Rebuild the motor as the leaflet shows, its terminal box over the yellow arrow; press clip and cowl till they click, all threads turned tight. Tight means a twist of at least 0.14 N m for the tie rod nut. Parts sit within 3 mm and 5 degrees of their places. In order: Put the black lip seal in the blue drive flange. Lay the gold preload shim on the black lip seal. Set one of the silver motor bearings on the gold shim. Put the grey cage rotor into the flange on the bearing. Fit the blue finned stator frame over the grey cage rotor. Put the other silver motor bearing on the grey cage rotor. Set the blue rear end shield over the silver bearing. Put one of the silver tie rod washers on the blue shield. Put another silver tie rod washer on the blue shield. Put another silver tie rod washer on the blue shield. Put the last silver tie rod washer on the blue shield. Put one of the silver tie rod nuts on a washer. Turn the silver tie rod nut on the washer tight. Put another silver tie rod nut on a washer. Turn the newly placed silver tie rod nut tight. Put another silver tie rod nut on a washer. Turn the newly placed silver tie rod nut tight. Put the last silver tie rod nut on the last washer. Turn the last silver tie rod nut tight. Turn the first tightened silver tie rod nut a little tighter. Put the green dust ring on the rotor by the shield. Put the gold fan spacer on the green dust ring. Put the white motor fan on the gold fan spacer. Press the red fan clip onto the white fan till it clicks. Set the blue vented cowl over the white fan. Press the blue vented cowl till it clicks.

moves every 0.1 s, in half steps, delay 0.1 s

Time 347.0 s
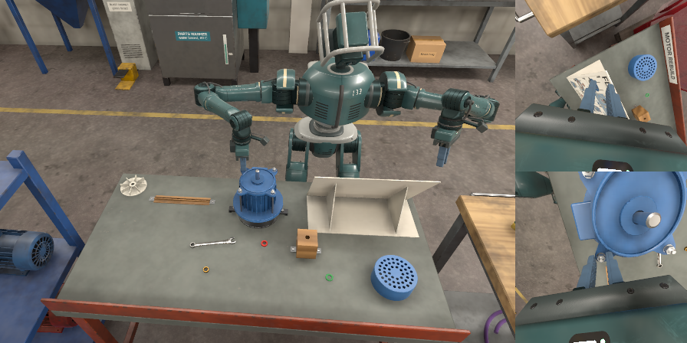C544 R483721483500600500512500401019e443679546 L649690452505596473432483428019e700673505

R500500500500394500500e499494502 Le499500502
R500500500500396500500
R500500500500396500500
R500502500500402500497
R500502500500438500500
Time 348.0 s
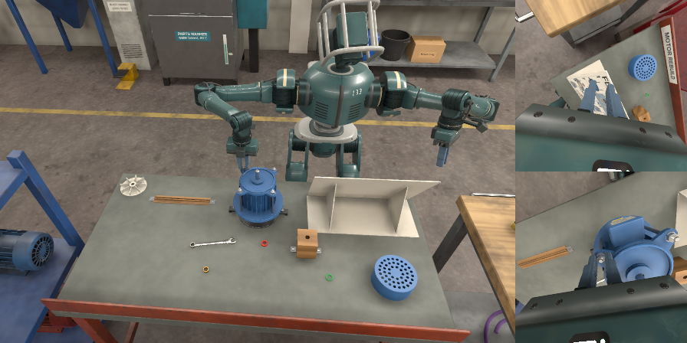C544 R483721483500600500599500483016e443678546 L649690452505596473432483428019e700673505

hold
hold
R500500500500508500500
R500500500500544500500
R500500500500584500500
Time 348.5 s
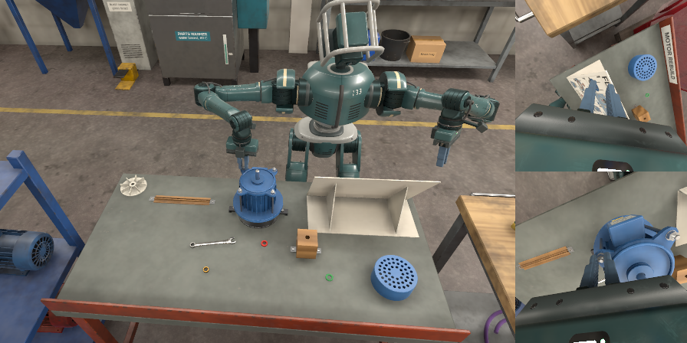C544 R483721483500600500597500476012e443678546 L649690452505596473432483428019e700673505

R500500500500602500500
R500500500500606500500
R500500500500606500500
R500500500500606500500
R500500500500606500500
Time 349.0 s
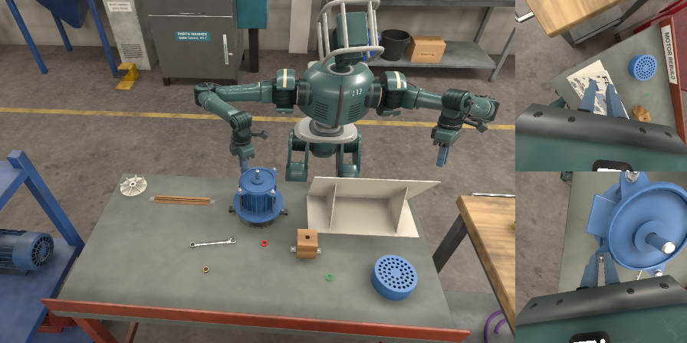C544 R483721483500600500536500407012e443679546 L649690452505596473432483428019e700673505

R500500500500606500500
R500500500500606500500e499492502 Le499500502
R500500500500606500500
R500500500500606500500
R500500500500606500500
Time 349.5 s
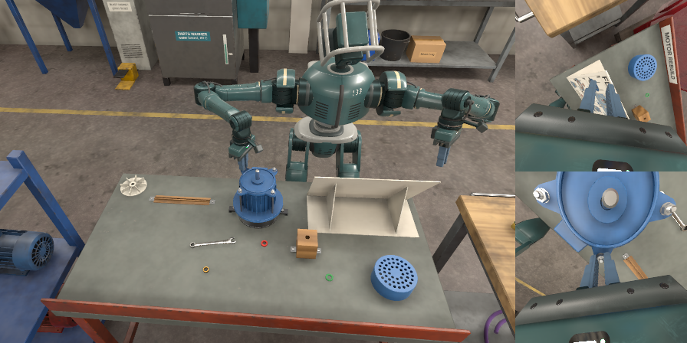C544 R483721483500600500440500420012e443678547 L649690452505596473432483428019e700673505

R500500500500606500500
R500500500500606500500
R500500500500606500500
R500500500500606500500
R500500500500606500500
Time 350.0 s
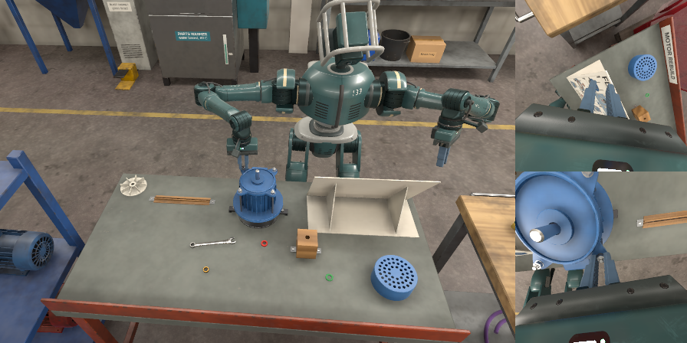C544 R483721483500600500400500508012e443678547 L649690452505596473432483428019e700673505

R500498500500604500500
R500498500500604500500
R500498500500606500500
R500498500500606500500
R500498500500606500500
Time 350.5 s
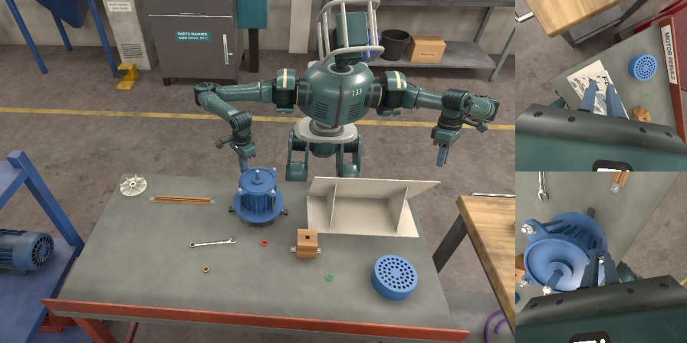C544 R483721483500600499453501588012e443679547 L649690452505596473432483428019e700673505

R500498500500606500500
R500498500500606500500
R500498500500606500500
R500498500500598500500
R500498500500562500500
